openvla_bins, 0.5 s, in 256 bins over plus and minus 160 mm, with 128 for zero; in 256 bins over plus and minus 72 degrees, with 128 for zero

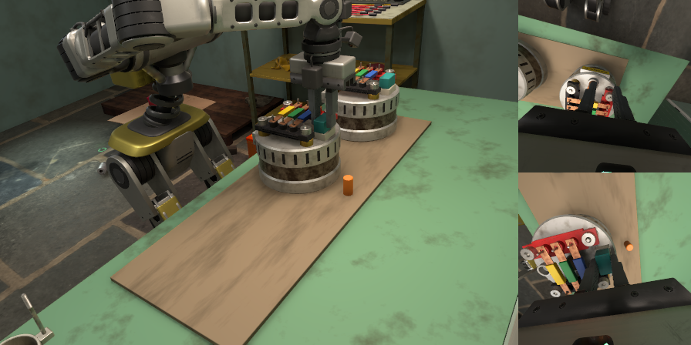R 124 -103 825, 10 85 51, 79 24 -56, 22. L 181 -305 1060, 11 85 52, 59 -47 65, 29. Base. Camera 1338, -10 -85 -52

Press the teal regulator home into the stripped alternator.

129 134 132 129 128 129 29 128 128 128 128 128 128 67 128 128 128
